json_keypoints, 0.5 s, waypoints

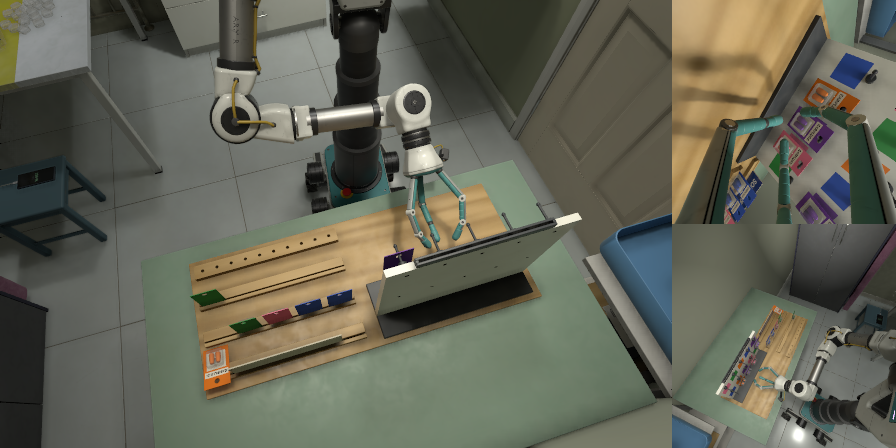R 517 95 80, 81 12 -57, 56 9 82, 40, tips 0 -9 200, 30 18 200, -31 18 200. Base. Camera 851 -149 889, -44 3 -90, 13 99 -4
{"arm": {"points": [419.8, 79.7, 148.5, 500.6, 91.8, 55.7, 534.2, 97.3, 105.1], "thumb": [0.0, -8.7, 199.8], "index": [30.3, 17.7, 199.6], "middle": [-30.5, 17.9, 199.7]}, "base": [0.0, 0.0, 0.000]}

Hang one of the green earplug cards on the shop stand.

{"arm": {"points": [413.1, -137.1, 145.8, 489.1, -126.1, 48.8, 525.4, -120.4, 96.6], "thumb": [0.0, -8.7, 199.9], "index": [30.5, 17.7, 199.6], "middle": [-30.7, 18.2, 199.7]}}
